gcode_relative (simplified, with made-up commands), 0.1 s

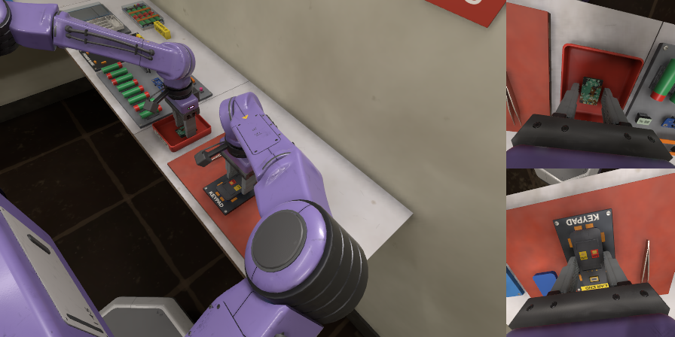R 505 22 814, -1 0 -100, 9 100 0, 47. L 525 264 800, 0 0 -100, 9 100 0, 43. Base. Camera 215 -264 1406, 46 39 -80, 71 -70 6

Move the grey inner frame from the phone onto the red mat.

T1 G91 G1 X0.0 Y0.0 Z0.0 A0.0 B0.0 C0.0 S40.1
T2 G91 G1 X0.0 Y0.0 Z0.0 A0.0 B0.0 C0.0 S47.9
